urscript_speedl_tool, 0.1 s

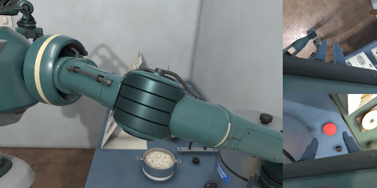R 293 432 303, 0 100 1, -36 2 -93, 65. L -537 201 984, 0 100 -1, 77 1 64, 18. Base. Camera 521, 2 38 93, 100 -5 0

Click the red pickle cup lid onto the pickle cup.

speedl(in_tool([0.000, 0.001, 0.127, 0.00, 0.00, 0.00]), a=5) # right
rq_move(112) # right
speedl(in_tool([0.000, 0.000, 0.000, 0.00, 0.00, 0.00]), a=5) # left
rq_move(214) # left
set_base([0.000, 0.000, 0.00])
